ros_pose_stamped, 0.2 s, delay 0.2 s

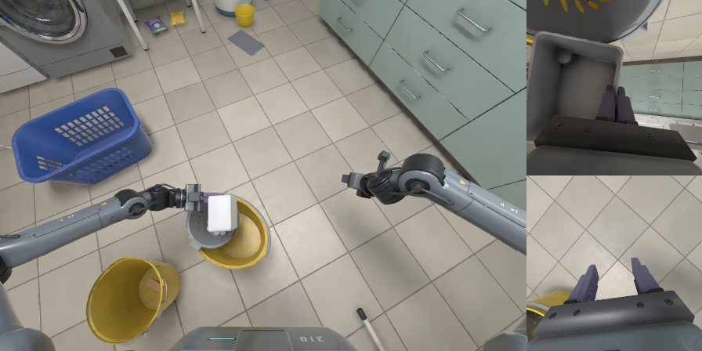R 448 -330 448, 42 -8 -91, -20 -98 0, 60. L 396 164 395, 11 -90 -41, 98 5 17, 8. Base. Head 0 69. Camera 216 0 1096, 36 0 -93, 0 -100 0
right_pose: {position: {x: 0.4483, y: -0.3296, z: 0.4480}, orientation: {x: 0.971, y: -0.098, z: 0.216, w: 0.020}}
right_gripper: {position: 0.0599}
left_pose: {position: {x: 0.3963, y: 0.1643, z: 0.3947}, orientation: {x: 0.611, y: 0.577, z: -0.319, w: 0.438}}
left_gripper: {position: 0.0076}
base: {forward: 0.0000, left: 0.0000, turn_left: 0.000}
head: {pan: 0.001, tilt: 1.201}

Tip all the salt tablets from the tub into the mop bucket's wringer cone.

right_pose: {position: {x: 0.4485, y: -0.3298, z: 0.4479}, orientation: {x: 0.971, y: -0.098, z: 0.216, w: 0.020}}
left_pose: {position: {x: 0.3948, y: 0.1837, z: 0.3956}, orientation: {x: 0.568, y: 0.520, z: -0.392, w: 0.503}}
left_gripper: {position: 0.0000}
base: {forward: 0.0000, left: 0.0001, turn_left: 0.000}
head: {pan: 0.001, tilt: 1.200}
